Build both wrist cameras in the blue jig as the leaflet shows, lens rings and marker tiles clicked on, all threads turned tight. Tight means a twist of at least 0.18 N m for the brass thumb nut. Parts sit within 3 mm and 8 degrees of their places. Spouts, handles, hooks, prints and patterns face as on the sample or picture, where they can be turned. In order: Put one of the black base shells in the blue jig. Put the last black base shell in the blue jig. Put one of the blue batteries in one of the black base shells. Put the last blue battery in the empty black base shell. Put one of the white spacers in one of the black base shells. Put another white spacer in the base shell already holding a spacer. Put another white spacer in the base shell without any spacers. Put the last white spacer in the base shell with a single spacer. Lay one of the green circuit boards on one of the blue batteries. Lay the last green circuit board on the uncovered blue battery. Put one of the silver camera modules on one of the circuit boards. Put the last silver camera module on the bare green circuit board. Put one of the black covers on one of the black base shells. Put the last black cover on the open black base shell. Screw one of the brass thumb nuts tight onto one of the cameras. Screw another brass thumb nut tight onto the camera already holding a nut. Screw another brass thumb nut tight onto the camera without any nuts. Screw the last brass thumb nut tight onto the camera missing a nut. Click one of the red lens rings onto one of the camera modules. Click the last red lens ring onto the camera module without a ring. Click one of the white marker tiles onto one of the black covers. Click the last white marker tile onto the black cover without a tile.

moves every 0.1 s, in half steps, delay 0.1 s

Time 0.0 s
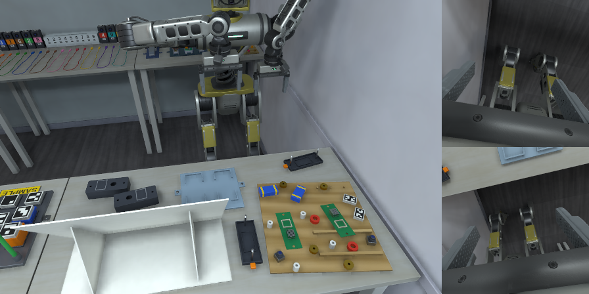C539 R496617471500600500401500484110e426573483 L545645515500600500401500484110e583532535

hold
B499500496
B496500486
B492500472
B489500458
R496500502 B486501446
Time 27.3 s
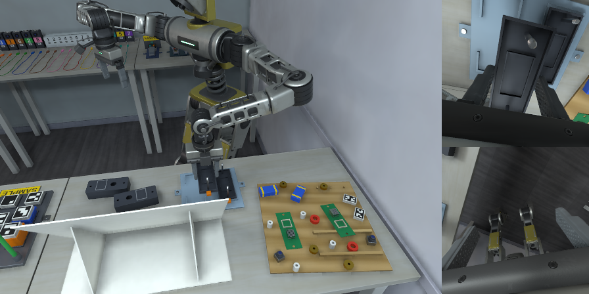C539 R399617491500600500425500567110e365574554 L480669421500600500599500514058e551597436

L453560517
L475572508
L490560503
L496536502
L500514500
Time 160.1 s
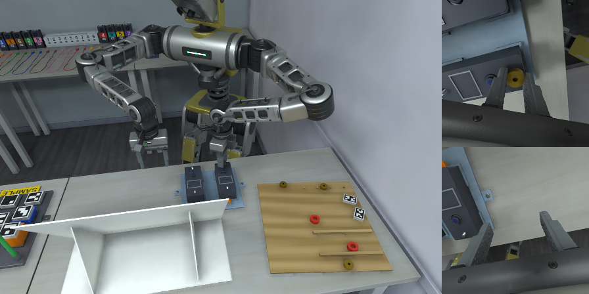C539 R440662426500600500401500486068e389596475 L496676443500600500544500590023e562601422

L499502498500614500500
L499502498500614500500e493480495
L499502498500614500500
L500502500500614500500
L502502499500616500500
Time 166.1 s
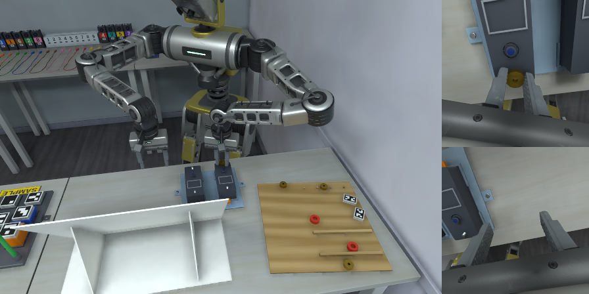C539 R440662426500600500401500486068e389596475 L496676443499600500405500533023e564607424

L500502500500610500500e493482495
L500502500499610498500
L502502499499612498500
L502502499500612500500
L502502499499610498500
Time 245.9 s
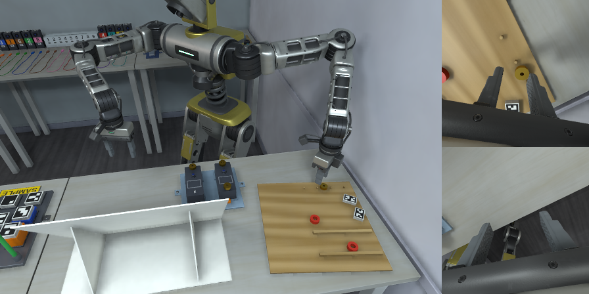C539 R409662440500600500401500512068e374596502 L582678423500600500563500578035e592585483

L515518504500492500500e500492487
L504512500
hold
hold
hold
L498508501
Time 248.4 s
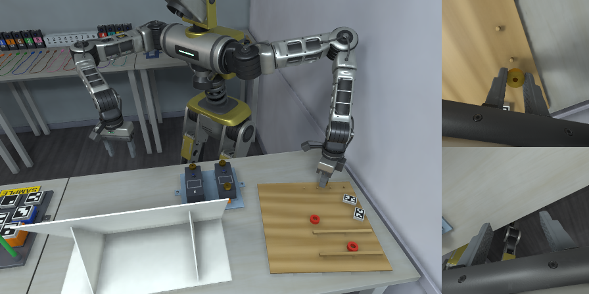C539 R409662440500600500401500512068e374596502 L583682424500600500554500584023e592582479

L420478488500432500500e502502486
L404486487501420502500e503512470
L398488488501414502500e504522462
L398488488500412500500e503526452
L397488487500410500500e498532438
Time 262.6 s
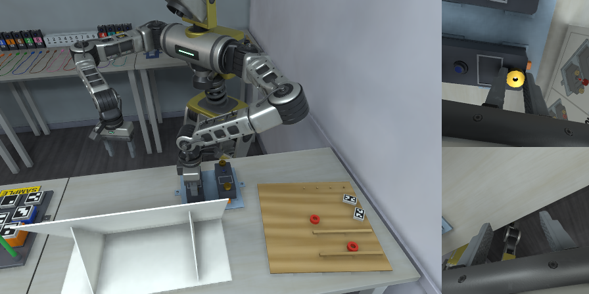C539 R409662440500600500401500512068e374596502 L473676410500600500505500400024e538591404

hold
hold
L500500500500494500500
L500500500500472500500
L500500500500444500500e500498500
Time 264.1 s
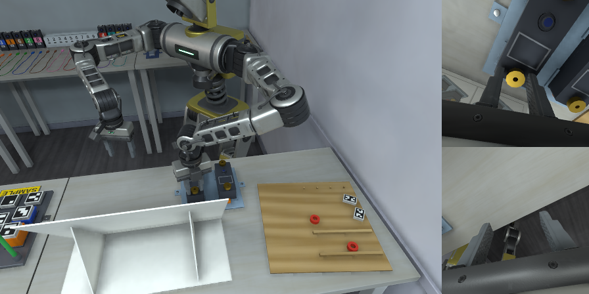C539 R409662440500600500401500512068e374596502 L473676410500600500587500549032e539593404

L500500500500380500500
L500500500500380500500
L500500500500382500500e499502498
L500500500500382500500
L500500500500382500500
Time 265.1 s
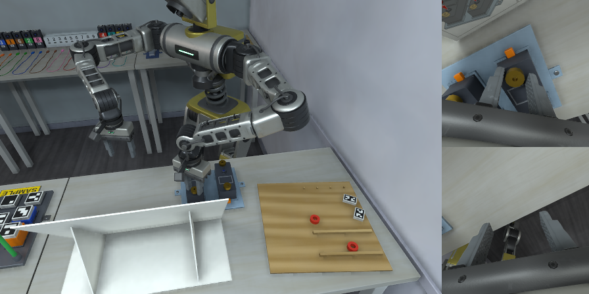C539 R409662440500600500401500512068e374596502 L473676410500600500409500541032e540596404

L500500500500382500500
L501500502500384500500
L501500502500396500500e503504501
L500500500500414500500
L499500498500440500500
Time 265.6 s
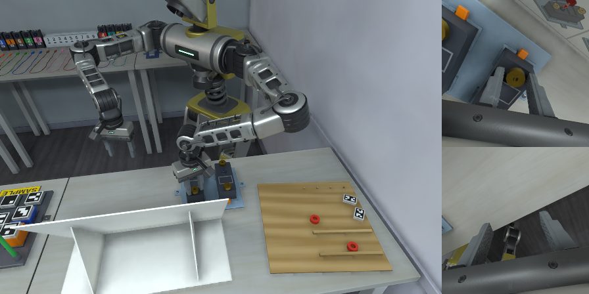C539 R409662440500600500401500512068e374596502 L473676410500600500417500444032e541598404

L500500500500464500479
L500500500500482500500
hold
hold
L500500500500506500500
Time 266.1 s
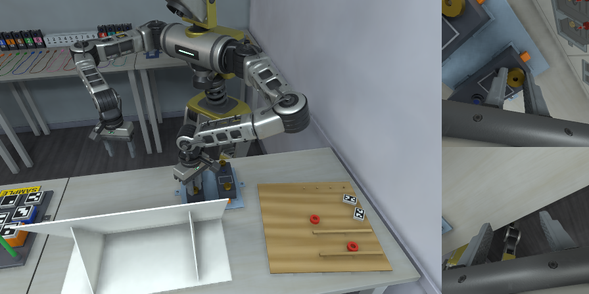C539 R409662440500600500401500512068e374596502 L473676410500600500434500425023e541598405

L500500500500528500500
L500500500500556500500e499490498
L500500500500582500500
L500500500500600500500
L500502500500610500500
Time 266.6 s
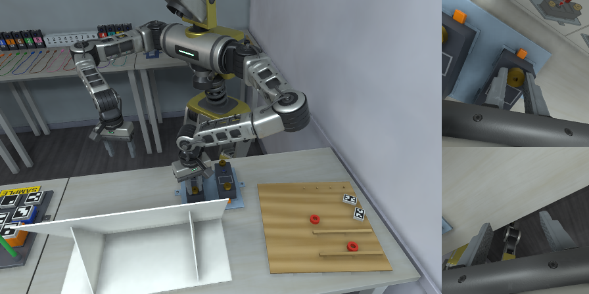C539 R409662440500600500401500512068e374596502 L473676410500600500407500464023e541597404

L500502500500612500500e495492498
L500502500500612500500
L500502500500612500500
L500502500500610500500
L500502500500610500500e497496499
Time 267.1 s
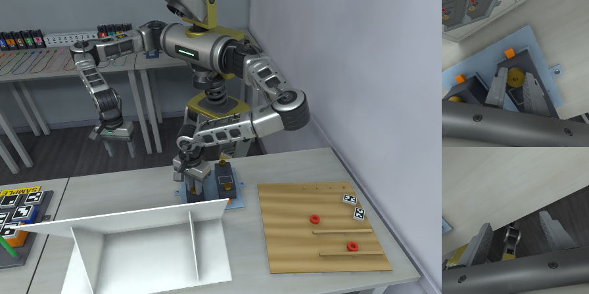C539 R409662440500600500401500512068e374596502 L473676410500600500421500562023e540596404

L500502500500612500500
L498502501500612500500e496492497
L498502501500612500500
L498502501500612500500
L500502500500612500500e499494498
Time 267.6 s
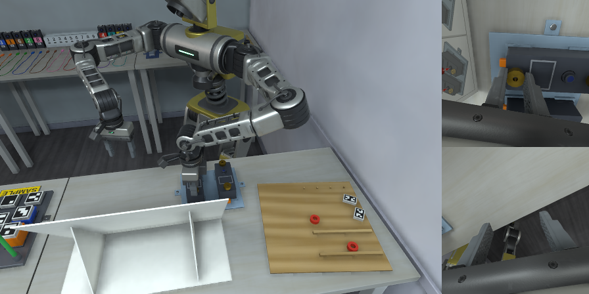C539 R409662440500600500401500512068e374596502 L473676410500600500513500599023e540594404

L500502500500612500500
L498502501500612500500
Re500502500 L498502501500612500500e496492500
L498502501500612500500
L498502501500612500500
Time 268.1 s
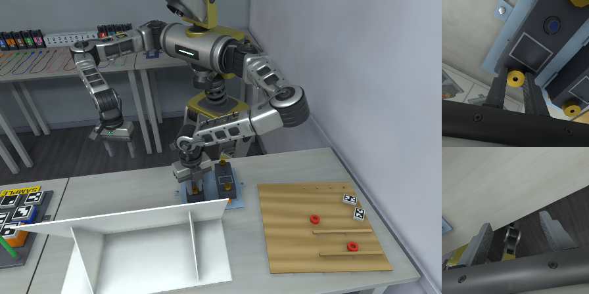C539 R409662440500600500401500512068e374596502 L473677410500600500592500539023e539593404

L500502500500610500500e497492499
L500502500500610500500
L498502501500612500500
L500502500500612500500
L500502500500612500500e496496500
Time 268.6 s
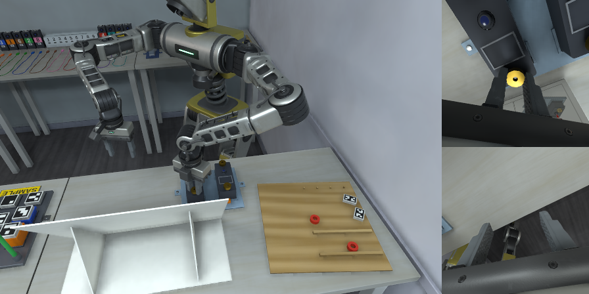C539 R409662440500600500401500512068e374595502 L473677410500600500581500441023e538592404

L500502500500610500500
L500502500500596500500
L500502500500578500500e497494499
L500502500500546500500
hold
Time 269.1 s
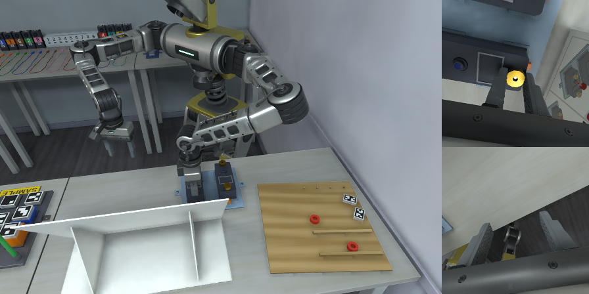C539 R409662440500600500401500512068e374596502 L473677410500600500508500400023e538591404

hold
hold
L500502500500500500510
L500502500500500500509
hold
hold
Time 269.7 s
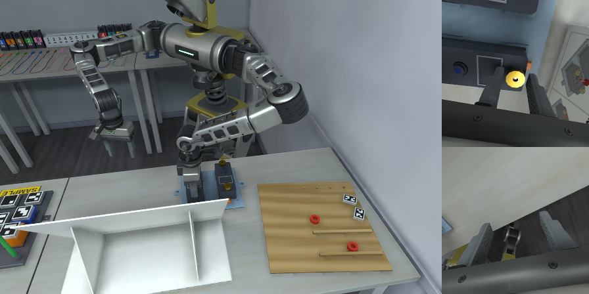C539 R409662440500600500401500512068e374596502 L473677410500600500505500400032e538590404

L498500501500484500500
L500500500500458500500
L500500500500430500500
L500498500500402500500e500498500
L500498500500386500500
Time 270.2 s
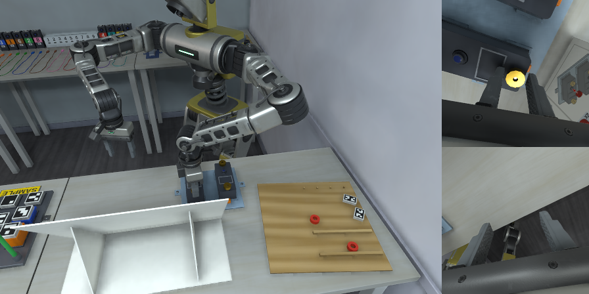C539 R409662440500600500401500512068e374596502 L473677410500600500534500406032e538591404

L500500500500382500500
L502502499500382500500
L500500500500382500500e503502501
L500498500500382500500
L498498501500382500500
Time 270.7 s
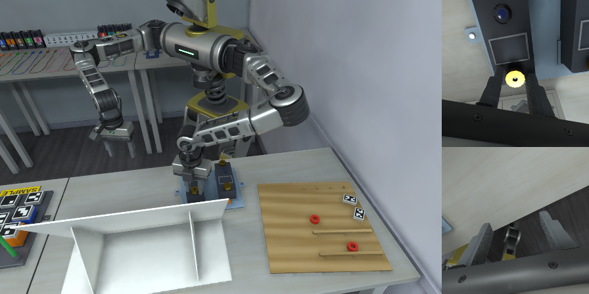C539 R409662440500600500401500512068e374596502 L473677410500600500599500485032e539592404

L500500500500380500500
L500502500500380500500e498502501
L500500500500382500500
L500500500500382500500
L500500500502382499500
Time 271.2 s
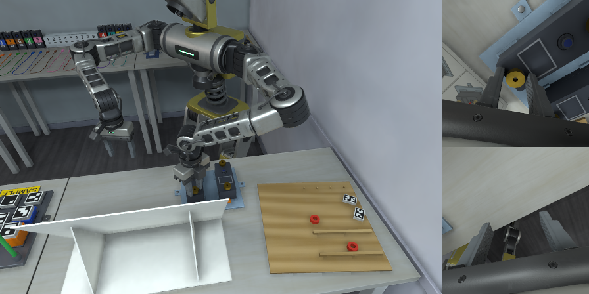C539 R409662440500600500401500512068e374596502 L473677410500600500558500581032e539593404

L500500500502382499500e499502498
L500500500500380500500
L500500500500380500500
L500500500500382500500
L502500499500382500500e503504501
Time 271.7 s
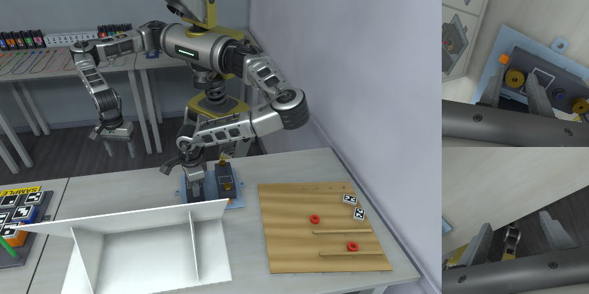C539 R409662440500600500401500512068e374596502 L473677410500600500453500588032e540595404

L500500500500382500500
L500500500500382500500
L500502500500380500500e504500500
L500500500500380500500
L500500500500390500500
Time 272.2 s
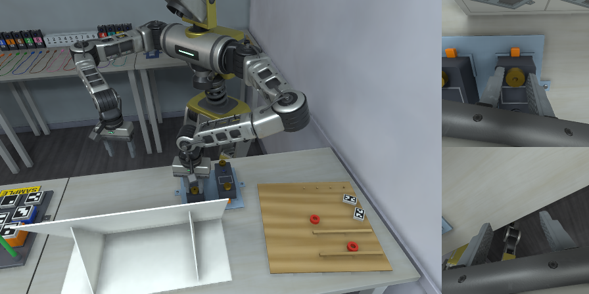C539 R409662440500600500401500512068e374596502 L473677410500600500400500498032e541597404

L500500500500406500500
L500500500500428500500
L500500500500452500500
L500500500500474500479
L500500500500490500500
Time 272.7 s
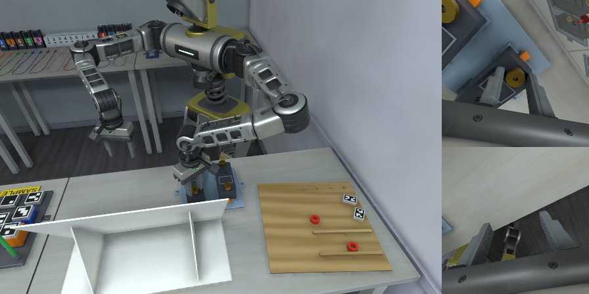C539 R409662440500600500401500512068e374596502 L473677410500600500430500429032e541598405

hold
hold
L500500500500514500500e499490498
L500500500500540500500
L498500501500570500500
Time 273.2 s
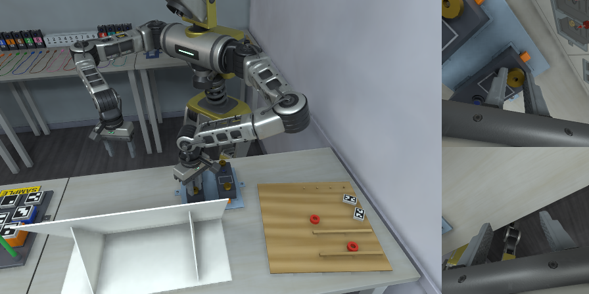C539 R409662440500600500401500512068e374596502 L473677410500600500430500428023e541598404

L500500500500592500500
L500500500500602500500
L500500500500606500500e497494499
L500500500500608500500
L500500500500608500500
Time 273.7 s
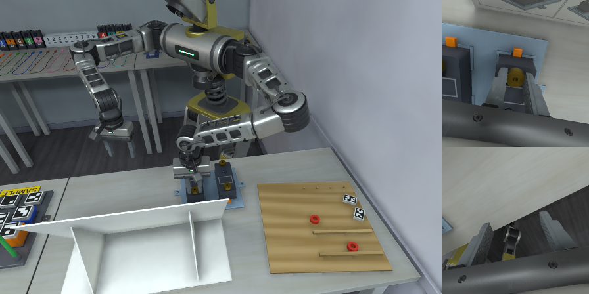C539 R409662440500600500401500512068e374596502 L473677410500600500400500502023e541597404

L500500500500608500500e495492498
L500502500500608500500
L500502500500608500500
L500502500500608500500
L500502500500610500500e496492497
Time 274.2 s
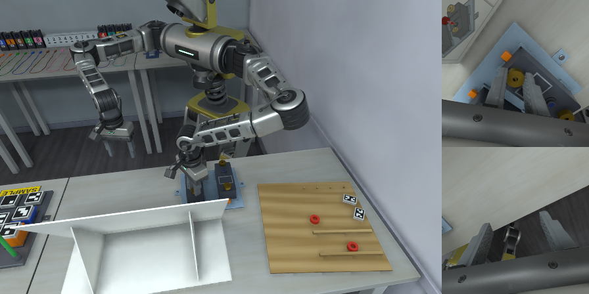C539 R409662440500600500401500512068e374596502 L473677410500600500448500585023e540595404

L500502500500612500500
L500502500500612500500
L500502500500612500500
L500502500498612501500e497492499
L500502500500612500500
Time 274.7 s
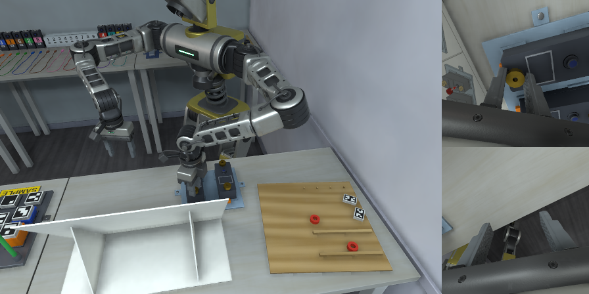C539 R409662440500600500401500512068e374596502 L473677410500600500543500590025e540594404

L500500500500610500500
L500500500500612500500
Re499500498 L500500500498612501500e495492498
L500500500498610501500
L498500501500602500500
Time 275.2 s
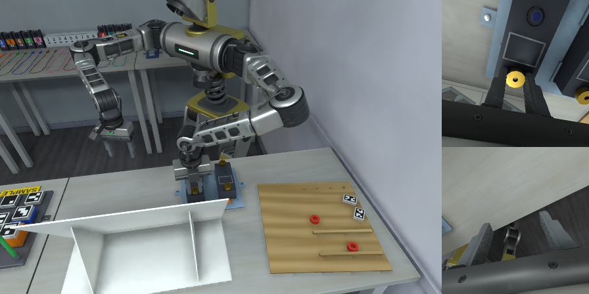C539 R409662440500600500401500512068e374595502 L473677410500600500599500511025e539592404

L500500500500592500500
L499500498500576500500
L500500500500558500500e496494500
L500500500500538500500
hold
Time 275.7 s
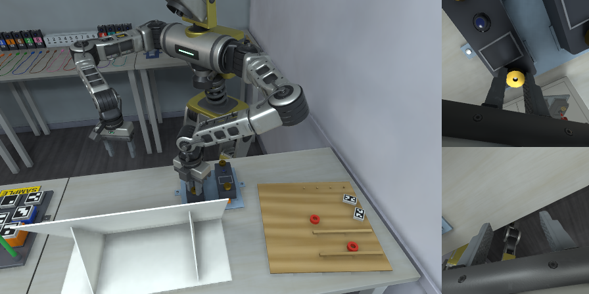C539 R409662440500600500401500512068e374595502 L473677410500600500580500441024e538591404

hold
hold
L500500500500504500511
hold
hold
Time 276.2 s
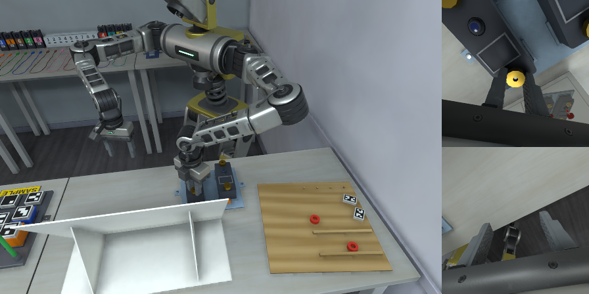C539 R409662440500600500401500512068e374596502 L473677410500600500576500435035e538591404

hold
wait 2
L500498500
L500488500
L502476499500498500500
L509468496500490500500
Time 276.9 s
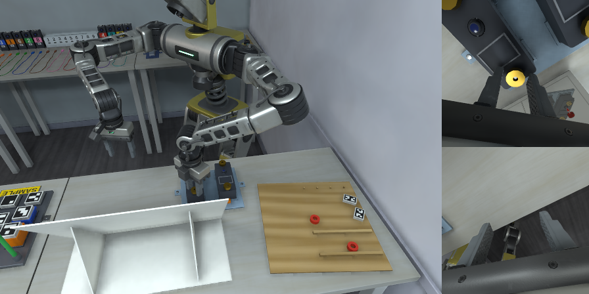C539 R409662440500600500401500512068e374596502 L473676410500600500575500434035e538591404

L519468493500480500504
L539476485500464500500
L560488477500446500500
L579498470500428500500
L589506467500418500500e584510547
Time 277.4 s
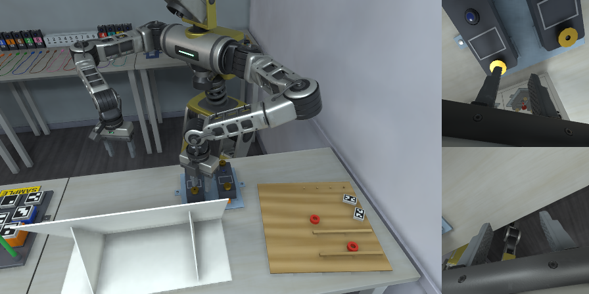C539 R409662440500600500401500512068e374596502 L481669407500600500590500457039e550590408

L594508464500412500500
L595508462500412500500
L597510462500412500500
L596510463502412499500
L596508463501412497500
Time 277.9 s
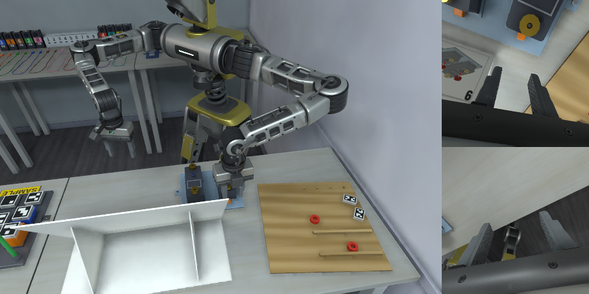C539 R409662440500600500401500512068e374596502 L507671397499600500594501535039e571596423

L596508463499412498500
L596508463499410498500
L596508463500410500500
L595508462500412500500e521514537
L595508462500412500500e515518530
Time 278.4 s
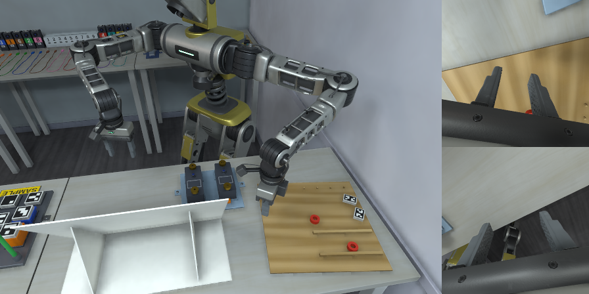C539 R409662440500600500401500512068e374596502 L533673387500600500536500593039e582599437

L593508462500412500500
L596508463501412497500
L596508463499412498500
L596508463500412500500e499504498
L596508463500412500500e496504491
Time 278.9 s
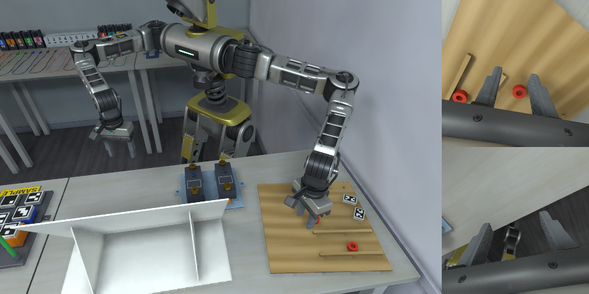C539 R409662440500600500401500512068e374595502 L558675377500600500455500589039e585602442

L593508462499412498500e491502482
L588508465499418498500
L579508470500426500500
L564512475500440500500
L548516480499456498500
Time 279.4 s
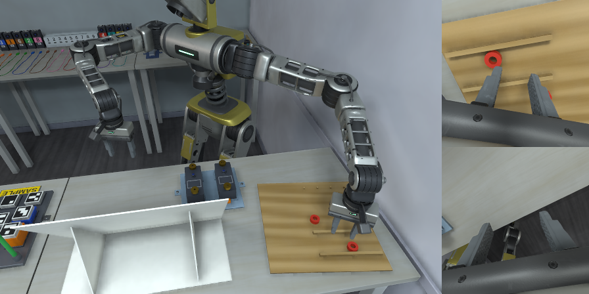C539 R409662440500600500401500512068e374595502 L583678368499600500405499531039e582601437

L528518488499476498500
L511516495499490498500e489488479
L504510498
hold
hold
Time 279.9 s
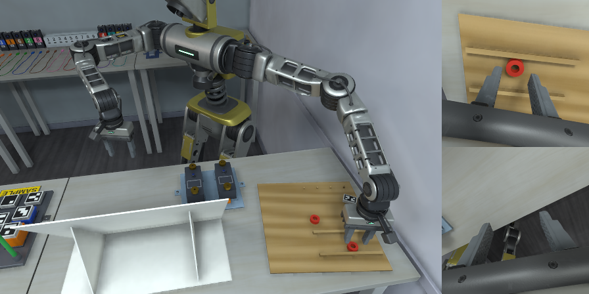C539 R409662440500600500401500512068e374595502 L590682365500600500400500510039e578599431

L500508500
L500518500
L500528500
L500532500
L500526500
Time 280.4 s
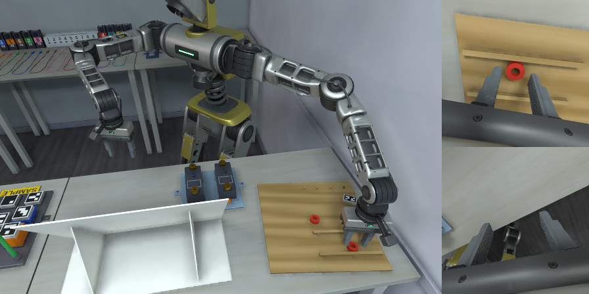C539 R409662440500600500401500512068e374595502 L590685365500600500400500510039e577598429

L500518500
hold
L500502500500500500476
hold
hold
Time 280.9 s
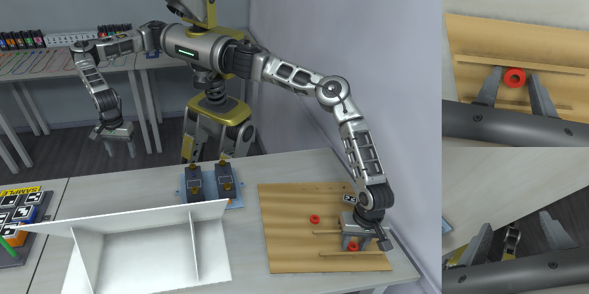C539 R409662440500600500401500512068e374595502 L590689365500600500400500510031e574598426

hold
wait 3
L500490500
L498478501
L491458504501500502500e525496528
L479444511e534492541
